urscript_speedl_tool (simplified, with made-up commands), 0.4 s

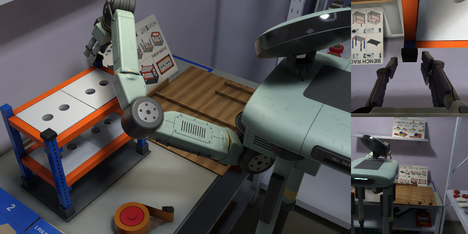R -259 672 1179, -44 84 32, -61 -1 -79, 50. Base. Camera 1043, 1 63 78, 100 -2 0

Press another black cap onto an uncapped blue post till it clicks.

speedl(in_tool([-0.010, -0.002, -0.020, 0.00, 0.00, 0.00]), a=5)
rq_move(149)
set_base([0.000, 0.000, 0.000])
